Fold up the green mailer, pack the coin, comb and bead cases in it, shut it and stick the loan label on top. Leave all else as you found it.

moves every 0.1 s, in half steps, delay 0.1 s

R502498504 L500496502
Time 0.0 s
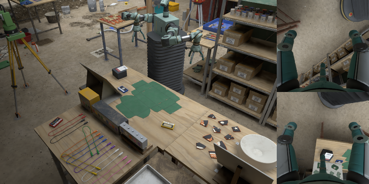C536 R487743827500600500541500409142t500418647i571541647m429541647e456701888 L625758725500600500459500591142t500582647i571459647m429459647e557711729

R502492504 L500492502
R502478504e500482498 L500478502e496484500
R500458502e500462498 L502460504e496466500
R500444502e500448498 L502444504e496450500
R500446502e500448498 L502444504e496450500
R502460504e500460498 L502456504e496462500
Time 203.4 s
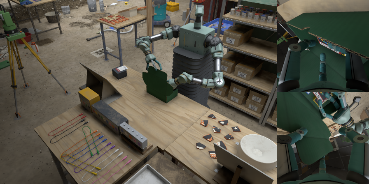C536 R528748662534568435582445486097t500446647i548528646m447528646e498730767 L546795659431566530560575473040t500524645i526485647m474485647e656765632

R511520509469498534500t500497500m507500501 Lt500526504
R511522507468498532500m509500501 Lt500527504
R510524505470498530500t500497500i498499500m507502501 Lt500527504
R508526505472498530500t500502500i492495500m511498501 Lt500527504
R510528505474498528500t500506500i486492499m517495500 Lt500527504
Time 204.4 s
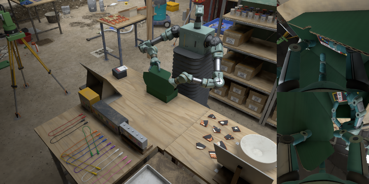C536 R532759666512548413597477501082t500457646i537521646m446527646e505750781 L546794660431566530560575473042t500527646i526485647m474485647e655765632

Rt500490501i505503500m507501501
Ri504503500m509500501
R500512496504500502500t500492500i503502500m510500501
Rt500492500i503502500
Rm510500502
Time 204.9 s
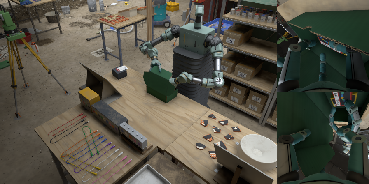C536 R533762667513547413597477502095t500453646i544526647m438530645e506752783 L546794660431566530560575473042t500528646i526485647m474485647e655765632

R498520494 Lt500528503
R495536492
R491552489506500500500t500492501m511500502
R489560485512500495500 Lt500527503
R489552483514500493500t500494500i501500500
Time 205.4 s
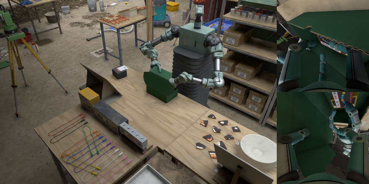C536 R532766666513547412597477502103t500449647i546526647m433534644e507754783 L546794660431566530560575473043t500529645i526485647m474485647e655765632

R493538486t500498500i499499500m517495503
Rt500504500i494496500m522491504
Rt500504500m521491503 Lt500526504
hold
hold
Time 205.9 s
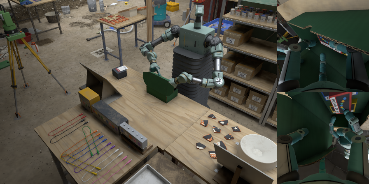C536 R531771664514549414596474501095t500449647i541523647m440532645e507755782 L546794660431566530560575473043t500528645i526485647m474485647e655765632

hold
Rt500494500i508505500m513495502
R500494502504500502500m515495502
R505456514500500506500t500494500m517494502
R501424536497502508500t500496500m518493501 L506516500
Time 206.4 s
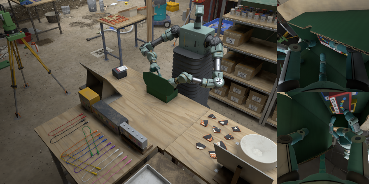C536 R531770665514549414597474501098t500446647i546527647m444532646e507754782 L546794660431566530560575473043t500528645i526485647m474485647e655765632

R485418567m515493500 L502506500
R469436595m510494500 L498492502
R454458614t500501500 L494478504t500525504
R456474608m502498500 L499458508
R472486574m499500500 L517430507t500516502
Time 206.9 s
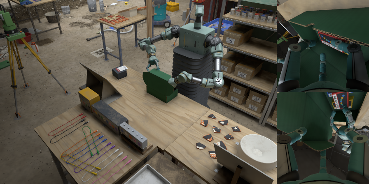C536 R526757681512549413597478501090t500444647i548528647m460524647e503741801 L545791660432566530561575473050t500539648i526485647m474485647e653763631

R484492533502500498500m494503500 L534408503t500508501
R486496505507502489500m492504500 L544406497t500489500
R474498496515506483500m493503500 L546426493t500481498
R459500493520510472500 L539452489t500482497
R451500494524514468500 L533468485
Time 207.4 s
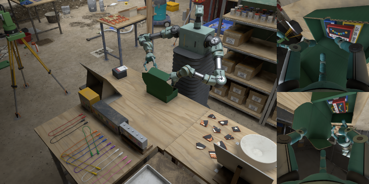C536 R520756687513552416596472498094t500444647i548528647m453527647e502735805 L551776660432567530561575473049t500537649i526485647m474485647e658754624

R447500494525514464500 L531476484t500495499
R445500494525514464500 L531478484
R445500494527514464500 L531478484
R447500494527514464500 L531480484
R447500494527516464500 L531480484
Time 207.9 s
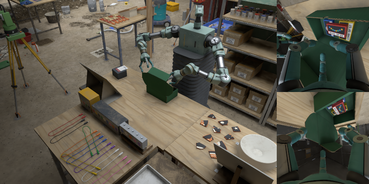C536 R509757686520562425585450481095t500444647i548528647m452528647e499731799 L557771656432567530561575473044t500530647i526485647m474485647e664749622

R445500494525516464500 L531480484
R445500494525516464500 L531478484
R445500494525514464500 L531478484
R447500494525514464500 L531478484
R445500494525514464500 L531480484e526488498
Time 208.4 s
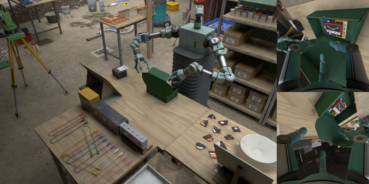C536 R497758685530569434566435462095t500444647i548528647m452528647e497727790 L564767653432567530561575473044t500530647i526485647m474485647e671745620

R445500494527514464500 L531480484
R452500496524514468500 L527482486
R470498496 L519488491
L510492495
hold
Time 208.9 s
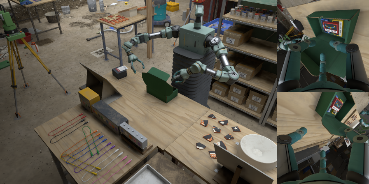C536 R488759683541571443547430446095t500444647i548528647m452528647e496724780 L569764649432567530561575473044t500530647i526485647m474485647e676743620

hold
R502498502500500500500
R502498502
hold
L504498500t500502500i502499500m498499500
L526498478498506498500t500510500i509495500m491495500
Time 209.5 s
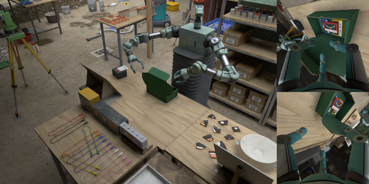C536 R488759683541571443546430446095t500444647i548528647m452528647e496724780 L569764649432567530561575473044t500530647i526485647m474485647e676743620

L556500448498512496500t500519500i516490500m484491500
L582500422498516494500t500523500i521488500m479488500
L592502411498518494500
L574498416498518494500
L544496424496516496500
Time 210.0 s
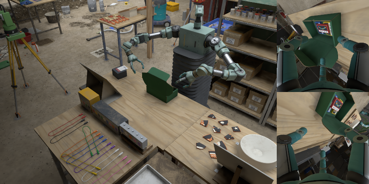C536 R488759683541571443547430446095t500444647i548528647m452528647e496724780 L583765635438570536560572465094t500555647i547473647m453473647e689736620

L507490437496514498500
L482488445496510500500
L466488450498508500500
L460488453498506500500
L460486453496506500500
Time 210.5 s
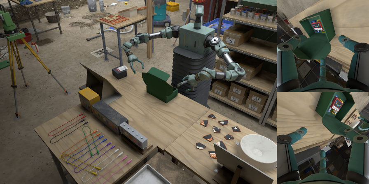C536 R488759683541571443547430446095t500444647i548528647m452528647e496724780 L581763623441570539557571459096t500555647i549472647m452472647e682735618

L460486453496506500500
L460486453496508500500
L458486453498508500500
L458486453498508502500
L458486453496506502500
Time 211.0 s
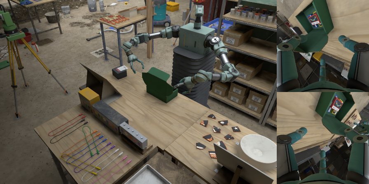C536 R488759683541571443547430446095t500444647i548528647m452528647e496724780 L572760612443571541555570455096t500555647i549472647m452472647e669734616

L460486453496506502500
L462486453496506500500
L471490464
hold
hold
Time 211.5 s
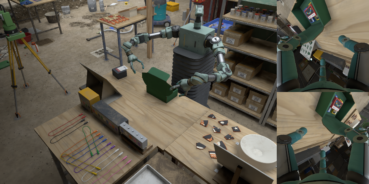C536 R488759683541571443546430446095t500444647i548528647m452528647e496724780 L565759604444571543553570452096t500555647i549472647m452472647e657731615

hold
hold
R521506480 L482504521498500502500
R539514459498500502500 L461514543
R558522441 L442522561
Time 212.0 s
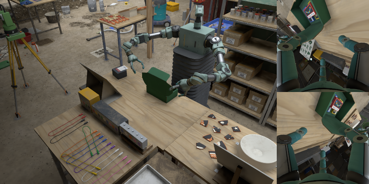C536 R490760681540571443547430446095t500444647i548528647m452528647e496725779 L562759606444571542552570451096t500555647i549472647m452472647e656732616

R561524437498500502500 L441524565498500502500
R561522437498500502500 L441522565
R560520441498502502500 L445520562498498502500
R543512461498512502500 L461514545498488502500
R525506482498524500500 L482506525500476502500
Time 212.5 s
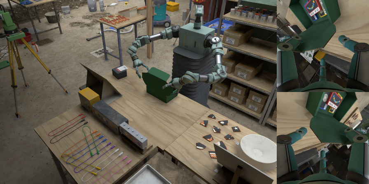C536 R502765668539571441547430446095t500444647i548528647m452528647e498729771 L550765618443571541552570451096t500555647i549472647m452472647e649737618

R508500499498532498500 L499498510500468504500
R504498506498536498500 L506496504502466504500
R502498506498536498500 L508496501502464504500
R502498506498536498500 L506498502502464502500
R505498508500536498500 L510500503504462500500
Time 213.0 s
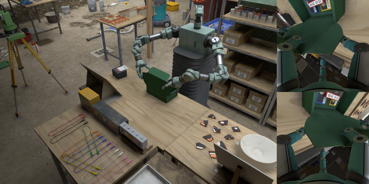C536 R502765668524570433532429437095t500444647i548528647m452528647e497729778 L550765619433570526561571466096t500555647i549472647m452472647e657740618

R507498512500538496500t500499500 L513498507504462500500
R509498515502540496500 L517498509506462498500
R511498517502540494500 L517498511506462498500
R513498517504538494500 L517498513506462498500t500501500
R515498513504538494500 L513498515506462498500t500501499
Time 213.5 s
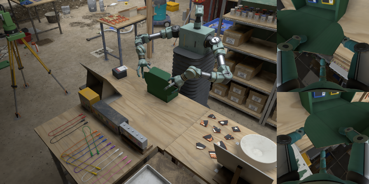C536 R503765670507570429511429430096t500444647i549527647m452528647e497728783 L552765620429570509569571486096t500556647i549472647m452472647e663740618

R519498511504536494500 L511498517506464496500
R519498511504536496500 L511498517506464496500i499499500
R521498508502536496500i499502500 L509498519504464498500
R521498506500536498500t500501500 L509498519502464500500
R521498506500536498500 L507498519500466500500
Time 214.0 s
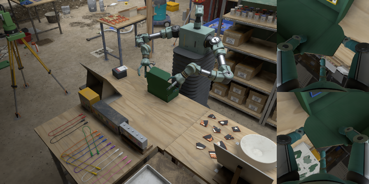C536 R506765673491572431491430429096t500443647i549527647m452528647e497728782 L555765622430572493571570506096t500556646i549472647m452472647e663740618

R523498506500534500500 L508498521500466500500
R528496502500536500500i499502500 L504496528502466500500t500500501
R534494497500536500500 L499494534502464500500
R537490489500534500500 L493490537502466500500
R539490483500528500500t500501500 L487490539500472500500
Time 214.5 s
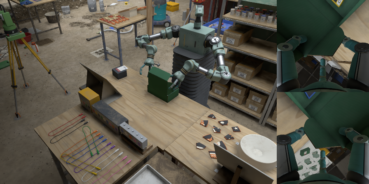C536 R511765673474572435474430433096t500443647i548529647m452528647e497729775 L555765627434572477568570523097t500557647i548472647m452472647e658741618

R538490477500518500500i501499500 L479490540500482500500t500499500
R538492473t500502500 L475492540
R529492480 L478492528t500498500
L489494517
R506496498
